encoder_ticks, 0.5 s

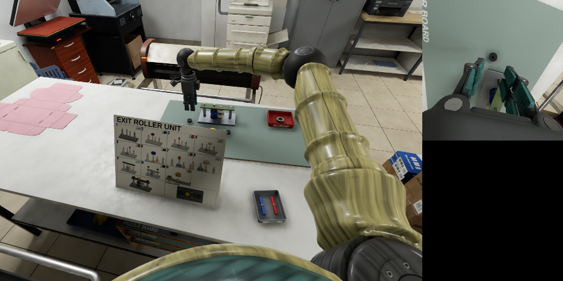R joints 96 35 70 69 101 77 -27, 932 -284 126, 0 0 -100, 84 -54 0, 43. Torso joints 817. Base. Head -24 46. Camera 123 -33 727, 64 -29 -72, -41 -91 0
3141,2452,2847,2829,3195,2924,1746,43,817,0,0,2048,1773,2569

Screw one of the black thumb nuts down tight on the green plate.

3103,2431,2837,2810,3185,2882,1750,43,817,0,0,2048,1774,2569
